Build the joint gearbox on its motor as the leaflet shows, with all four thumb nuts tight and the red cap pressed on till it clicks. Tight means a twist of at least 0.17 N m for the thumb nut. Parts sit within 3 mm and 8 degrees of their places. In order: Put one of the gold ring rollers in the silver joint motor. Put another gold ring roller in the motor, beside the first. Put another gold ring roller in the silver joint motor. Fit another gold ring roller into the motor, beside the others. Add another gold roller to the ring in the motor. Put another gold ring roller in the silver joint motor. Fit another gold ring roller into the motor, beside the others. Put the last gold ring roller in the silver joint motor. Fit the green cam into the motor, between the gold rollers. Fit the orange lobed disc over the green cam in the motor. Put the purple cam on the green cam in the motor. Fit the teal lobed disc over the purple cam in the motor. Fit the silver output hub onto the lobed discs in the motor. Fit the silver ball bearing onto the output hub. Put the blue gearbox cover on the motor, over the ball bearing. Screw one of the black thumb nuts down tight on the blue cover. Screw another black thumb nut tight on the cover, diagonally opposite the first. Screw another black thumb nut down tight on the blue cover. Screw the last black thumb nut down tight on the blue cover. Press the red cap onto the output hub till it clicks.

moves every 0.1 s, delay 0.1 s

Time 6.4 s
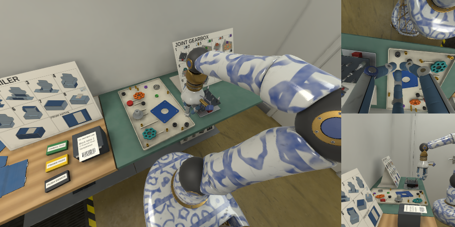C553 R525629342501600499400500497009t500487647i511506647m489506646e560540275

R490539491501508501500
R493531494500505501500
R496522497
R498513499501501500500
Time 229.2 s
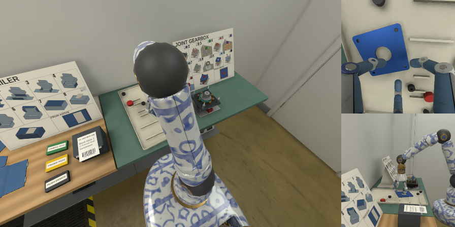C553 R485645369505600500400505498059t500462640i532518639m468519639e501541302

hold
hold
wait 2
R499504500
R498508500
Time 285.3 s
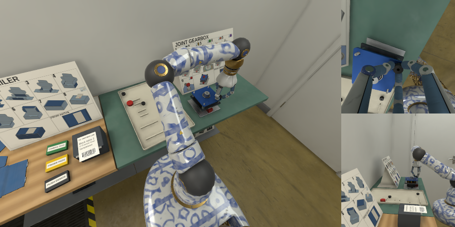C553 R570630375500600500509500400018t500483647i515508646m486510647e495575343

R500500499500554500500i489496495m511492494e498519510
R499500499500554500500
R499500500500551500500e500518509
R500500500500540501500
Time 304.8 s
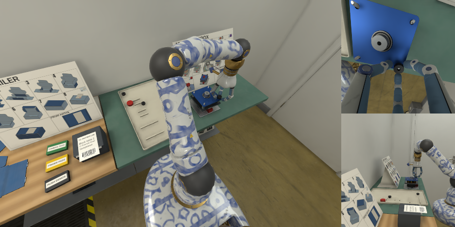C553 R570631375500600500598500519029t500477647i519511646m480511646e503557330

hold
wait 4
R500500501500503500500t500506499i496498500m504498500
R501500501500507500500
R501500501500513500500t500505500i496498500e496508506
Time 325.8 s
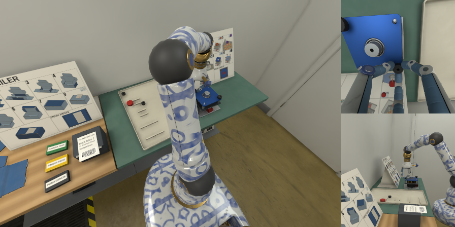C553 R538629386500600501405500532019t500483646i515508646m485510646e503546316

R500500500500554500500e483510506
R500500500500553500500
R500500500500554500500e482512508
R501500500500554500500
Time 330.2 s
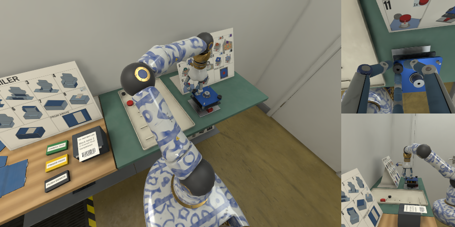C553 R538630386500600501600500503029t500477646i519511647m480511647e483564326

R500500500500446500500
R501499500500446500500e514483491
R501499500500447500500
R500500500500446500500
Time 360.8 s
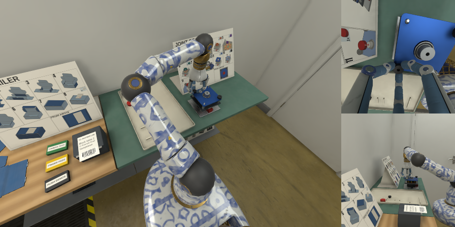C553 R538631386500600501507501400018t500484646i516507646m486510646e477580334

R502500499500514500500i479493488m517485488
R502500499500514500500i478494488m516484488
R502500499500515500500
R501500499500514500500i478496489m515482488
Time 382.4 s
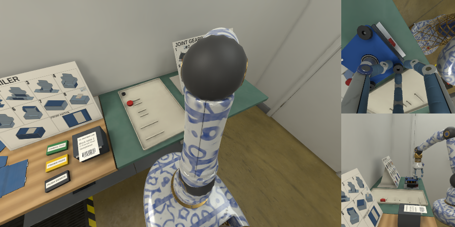C553 R548630364500600500441500419029t500477646i520511647m481512647e521535295

R500499500500500500500
R500500500
hold
hold
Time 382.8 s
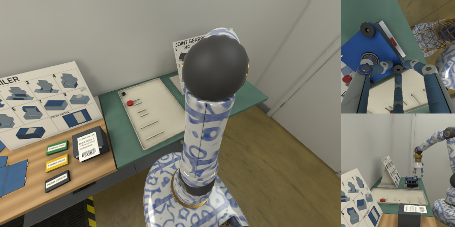C553 R548630364500600501442500419029t500477646i520511647m481512647e521535295

hold
hold
R500499500500503500500t500505500i495497500m505497500
R500499500500507500500
R500499500500513500500t500505500i495497500m505497500
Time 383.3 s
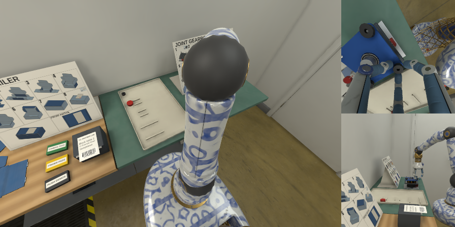C553 R548630364500600501438500422022t500481647i517510647m484510647e521535295

R500500499500522500500t500505500m505496499e495501501
R500500499500536500500t500503498i495498497m504497497
R500500500500549500500t500506497i491496495m509494495
R501500500500555500500t500509495i488494493m512493493
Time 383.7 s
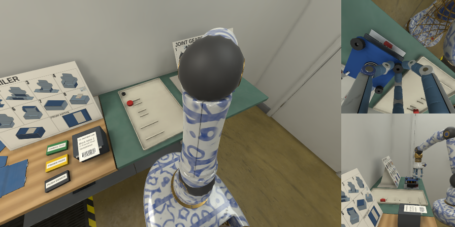C553 R548630364500600501411500454020t500482647i516509647m485509647e520535295

R500500500500555500500i489494494
R500500500500556500500e490502504
R500499500500555500500
R500499500500556500500m511492494
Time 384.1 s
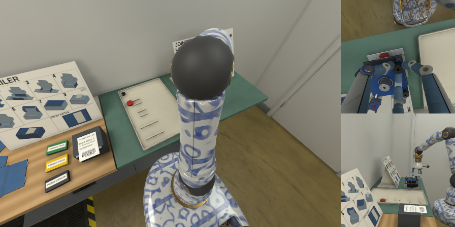C553 R549630364500600501411500545018t500483646i515508646m486509647e516536297

R500499500500556500500e485504507
R500500500500555500500
R500500499500555500500e479507510
R501499499500556501500
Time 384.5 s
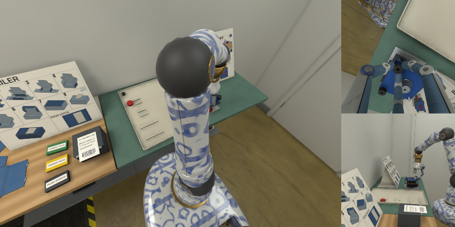C553 R548630364500600501474500597018t500483646i515509646m485509647e508538300

R500499500500556500500
R500500500500556500500e471515516
R500500500500555500500
R500499500500555500500
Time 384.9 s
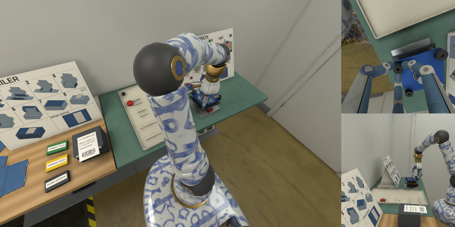C553 R549630364500600500556500583018t500483646i515508646m486509647e496544306

R500499499500555500500e473521519
R500500500500556500500
R500500500500555500500
R500499500500555500500e479525519
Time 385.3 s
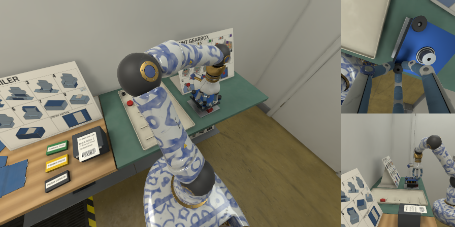C553 R548630364500600500599500514018t500483646i515508646m486509647e486553315

R500500500500556500500i489495495
R500500500500556500500
R500499499500555500500e486527518
R500500500500555500500
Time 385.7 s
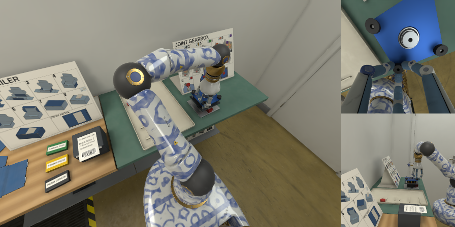C553 R548630364500600500582500443019t500483646i515509646m486509647e480562321

R500500500500555500500
R501499500500556500500e492527517
R500500500500556500500
R500500500500555500500e496527516
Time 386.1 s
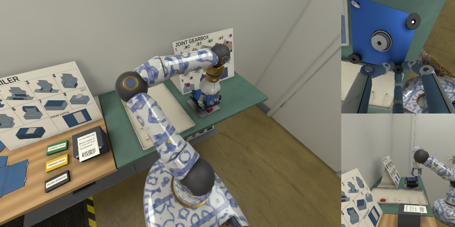C553 R548630364500600500513500401018t500483646i515509646m485509647e475574328

R501499499500555500500
R500500500500556500500
R500500500500553500500e501523513
R501499500500541500500
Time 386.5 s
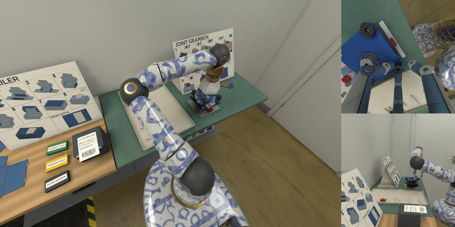C553 R548630364500600501428501431018t500482646i515509646m485509647e474587336

R500499500500528500500
R500500499500514501500
R501500500500505501500
R501499500500501500500
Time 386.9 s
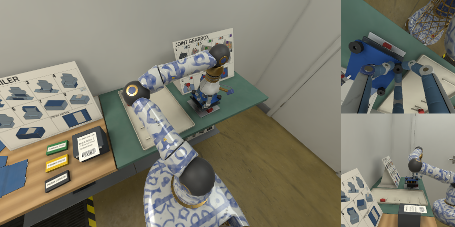C553 R548630364500600500412500452018t500482646i515509646m485509647e474590337

hold
R500500500500499500500t500506498i492496497m508494496
R500499500500497500500t500502499i497499499m503498499
R500499500500493500500t500499500i501500500m499500500
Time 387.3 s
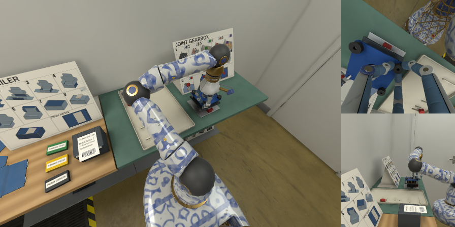C553 R548630364500600500413500451019t500482646i515509647m485509647e474590337

R500500500500486500500t500499500i501500500m499501500e500498499
R500500500500478500500t500498500i502501500m499501500
R500500500500464500500t500498500m498502500
R500499499500451500500i502501499
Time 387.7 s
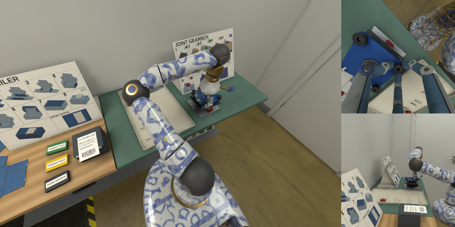C553 R548630364500600500435500424024t500480646i517511647m483510647e474586335

R500499500500445500500e500477487
R500500500500444499500t500499500i502501500m498501500
R500500500500445499500
R500499500500444500500t500499500e505475485
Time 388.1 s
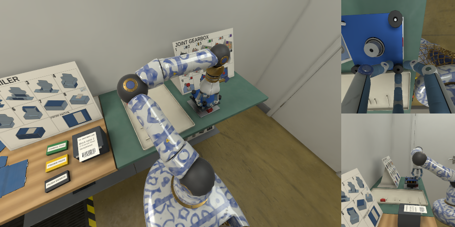C553 R548630364500600500513500401028t500479646i519511646m481511647e475575329

R500499500500444500500
R500500500500445500500
R500499499500445500500e510475483
R500499500500445500500
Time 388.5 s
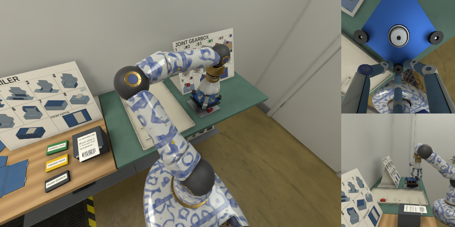C553 R548630364500600500577500436029t500478646i519512647m480511647e478566324

R500500500500444500500
R501500500500444500500e517475481
R500499500500445500500
R500499500500444500500
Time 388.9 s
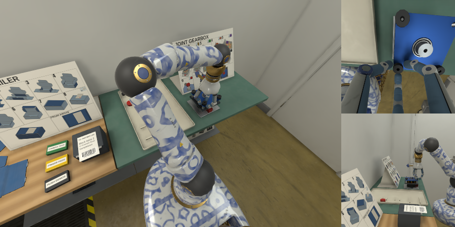C553 R548630364500600500597500525029t500478646i519512647m480511647e487552314

R500499500500445500500e522477482
R500500500500446500500
R500500500500444500500
R501499500500444500500e527484483
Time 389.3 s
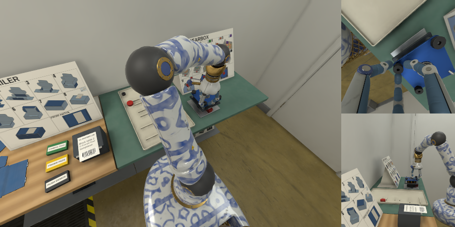C553 R548631364500600500555500584029t500478646i519512647m480511647e495545308

R500499500500444500500
R499500500500445500500
R500500500500445500500e523491489
R500500500500445500500
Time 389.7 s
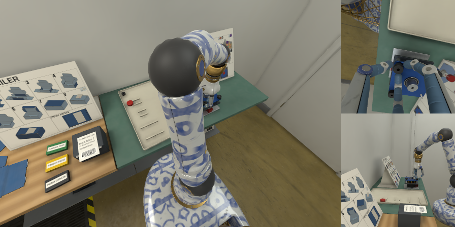C553 R548630364500600500463500593029t500478646i519512647m480511647e509538300

R500500500500445500500
R501499500500445500500
R500499500500446500500e510498496
R499500500500445500500
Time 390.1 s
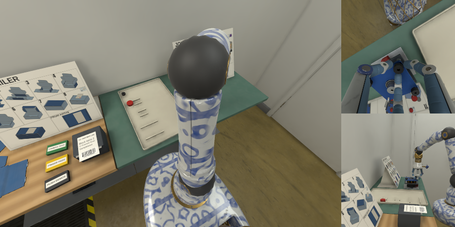C553 R549630364500600500406500535029t500478646i519512647m480511647e516536297

R500500500500444500500
R501500500500444500500
R500500500500444500500
R500499500500447500500
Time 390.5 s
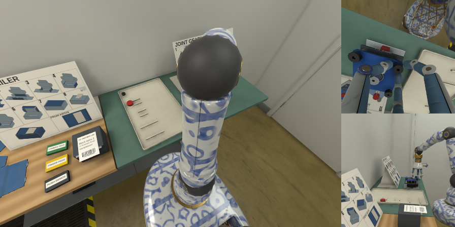C553 R549630364500600500412500452029t500478646i519512647m480511647e520535296

R500499500500459500500
R500500500500472500500
R500500500500486500500
R500500500
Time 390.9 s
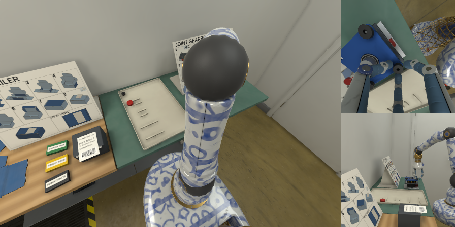C553 R549630364500600500441500419029t500478646i519512647m480511647e521535295

R500500500500499500500
hold
hold
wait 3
R500500500500503500500t500504500i496497500m506497499
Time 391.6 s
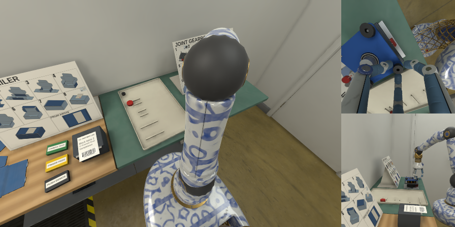C553 R549630364500600500442500418029t500478646i519512647m480511647e521535295

R499500500500507500500
R499499500500514500500t500504500i496497500
R500499500500522500500t500499500i495497500m500499500e495500501
R500500500500536500500t500503499i496498498m503497498
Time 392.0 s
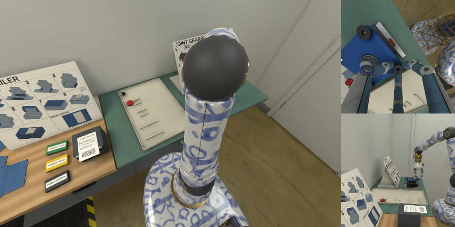C553 R548630364500600500433500426022t500481647i517509647m484510647e521535295

R500500500500549500500t500506497i492497496m508494496
R500500500500554500500t500509496i489495493m511493494
R500500500500555500500
R500500500500555500500e490502503
